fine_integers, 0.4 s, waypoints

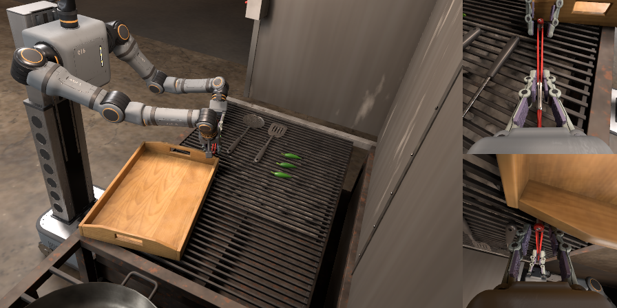R 636 79 26, -4 47 -88, -92 -36 -15, 35. L 588 207 22, 32 -74 -59, -92 -39 -1, 10. Camera 1083 -987 869, -26 76 -59, 91 40 11
63601,7933,2616,-22779,14884,4242,3528,58787,20666,2155,20187,-13520,10360,1027

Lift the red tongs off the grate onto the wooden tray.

63631,7846,2580,-22716,14990,4225,27,58797,20631,2132,20184,-13493,10375,596
